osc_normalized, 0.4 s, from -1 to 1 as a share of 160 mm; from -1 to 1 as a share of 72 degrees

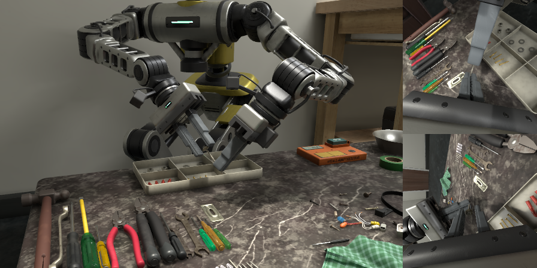R 499 257 523, 23 72 -66, 12 -69 -71, 23. L 507 303 496, 29 -54 -79, -94 0 -34, 2. Camera 1112 553 739, -87 -42 -27, -44 90 0

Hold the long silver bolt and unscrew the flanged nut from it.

[0.001, 0.002, -0.001, 0.164, 0.510, -0.470, 0.58, 0.000, 0.000, 0.000, 0.000, 0.000, 0.000, 1.00]
